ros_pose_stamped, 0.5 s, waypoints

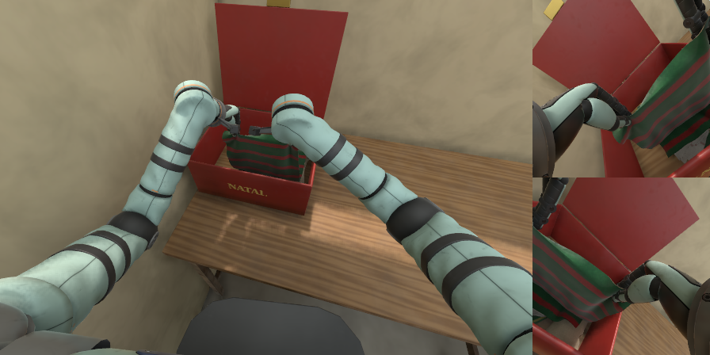R 547 -9 1063, 15 1 -99, 97 -19 14, 0, tips 10 36 105, 18 41 105, 2 40 107. L 578 149 1057, 13 -7 -99, -97 20 -14, 0, tips 11 -33 105, 18 -41 105, 5 -42 106. Base. Head 6 49. Camera 92 9 1464, 62 7 -78, 10 -99 0
right_pose: {position: {x: 0.5470, y: -0.0093, z: 1.0629}, orientation: {x: 0.768, y: 0.636, z: 0.061, w: 0.043}}
right_gripper: {position: 0.0000}
right_thumb: {thumb_x: 0.0100, thumb_y: 0.0363, thumb_z: 0.1051}
right_index: {index_x: 0.0184, index_y: 0.0409, index_z: 0.1051}
right_middle: {middle_x: 0.0023, middle_y: 0.0401, middle_z: 0.1066}
left_pose: {position: {x: 0.5778, y: 0.1487, z: 1.0573}, orientation: {x: -0.631, y: 0.772, z: -0.067, w: 0.030}}
left_gripper: {position: 0.0000}
left_thumb: {thumb_x: 0.0112, thumb_y: -0.0334, thumb_z: 0.1048}
left_index: {index_x: 0.0176, index_y: -0.0411, index_z: 0.1051}
left_middle: {middle_x: 0.0052, middle_y: -0.0424, middle_z: 0.1056}
base: {forward: 0.0000, left: 0.0000, turn_left: 0.000}
head: {pan: 0.101, tilt: 0.850}

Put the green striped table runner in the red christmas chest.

right_pose: {position: {x: 0.6177, y: -0.0240, z: 0.9575}, orientation: {x: 0.784, y: 0.619, z: 0.040, w: 0.017}}
right_thumb: {thumb_x: 0.0162, thumb_y: 0.0671, thumb_z: 0.0903}
right_index: {index_x: 0.0149, index_y: 0.0213, index_z: 0.0945}
right_middle: {middle_x: 0.0049, middle_y: 0.0288, middle_z: 0.0996}
left_pose: {position: {x: 0.6556, y: 0.1329, z: 0.9511}, orientation: {x: -0.619, y: 0.784, z: -0.042, w: 0.006}}
left_thumb: {thumb_x: 0.0160, thumb_y: -0.0623, thumb_z: 0.0900}
left_index: {index_x: 0.0157, index_y: -0.0231, index_z: 0.0955}
left_middle: {middle_x: 0.0043, middle_y: -0.0327, middle_z: 0.1003}
head: {pan: 0.101, tilt: 0.849}
